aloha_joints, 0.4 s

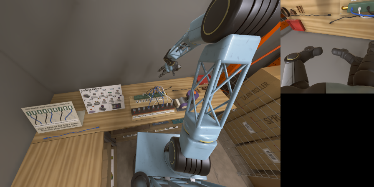R joints 4 26 7 112 121 -26 136, 778 -70 385, 44 -31 -84, -1 94 -35, 26, tips 0 -26 158, 30 124 157, 0 23 160, -30 124 157. Torso joints 661. Base. Head 3 53. Camera 14 207 1004, 60 3 -80, 5 -100 0
[0.078, 0.452, 0.129, 1.961, 2.117, -0.454, 2.378, 0.17, 0.000, -0.026, 0.158, 0.030, 0.124, 0.157, 0.000, 0.023, 0.160, -0.030, 0.124, 0.157, 0.661, 0.000, 0.000, 0.000, 0.054, 0.925]

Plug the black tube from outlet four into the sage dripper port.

[0.247, 0.695, 0.207, 1.702, 2.432, -0.477, 2.428, 0.17, 0.000, -0.027, 0.158, 0.030, 0.124, 0.157, 0.000, 0.024, 0.160, -0.030, 0.124, 0.158, 0.661, 0.000, 0.000, 0.000, 0.054, 0.925]
